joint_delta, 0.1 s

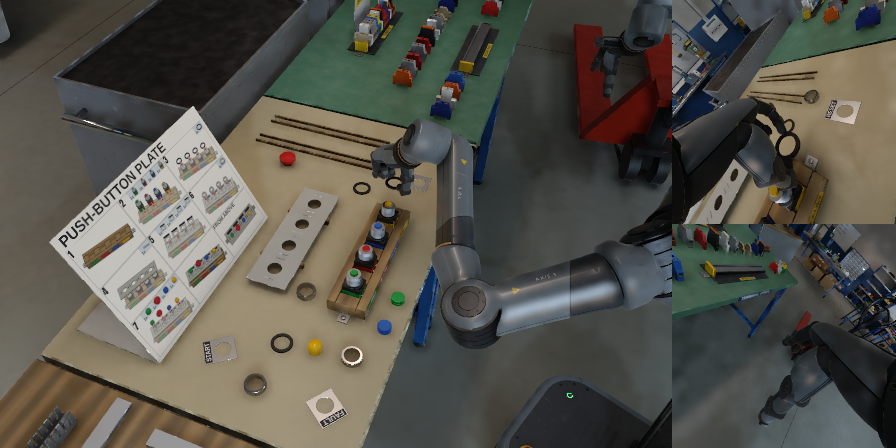R joints 75 120 -72 123 -106 77 -100, 441 -430 153, 0 0 -100, 58 -82 0, 96, tips 17 -13 122, 29 106 123, 6 107 125, -18 107 121. L joints 44 56 -39 111 49 -73 40, 627 169 85, 1 0 -100, -97 26 -1, 21, tips 16 -20 108, 26 -71 110, 6 -45 64, -14 -42 56. Torso joints 619. Base. Camera 20 1018 991, 48 -52 -71, -74 -67 0

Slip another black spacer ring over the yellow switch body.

R500499500500499500500500 L448562545544518494523485t501495499i499506498m500500501r500500500 B500500500
